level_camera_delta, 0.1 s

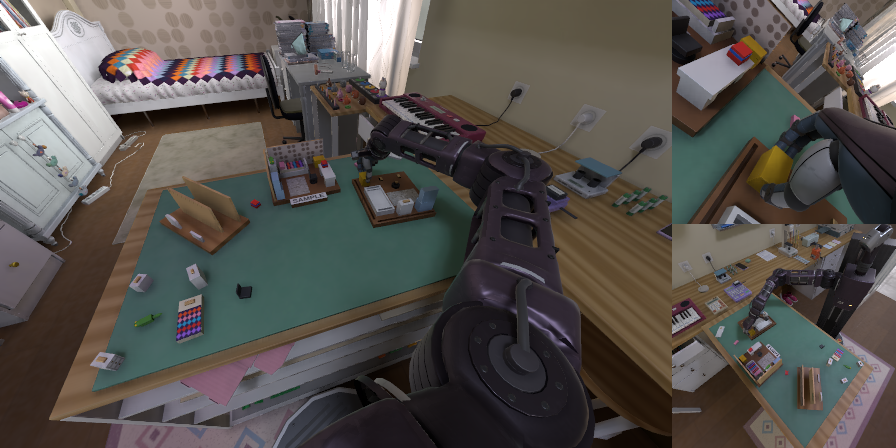R 86 412 599, 3 100 1, -24 0 97, 33, tips 12 16 104, 20 62 105, 5 62 105, -9 36 47, -18 35 43. Base. Head -38 46. Camera 465, -1 73 69, 100 1 0

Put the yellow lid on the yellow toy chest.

R500500500500500500484t504540482i497478493m499478491r500501500l500500500 B500500500
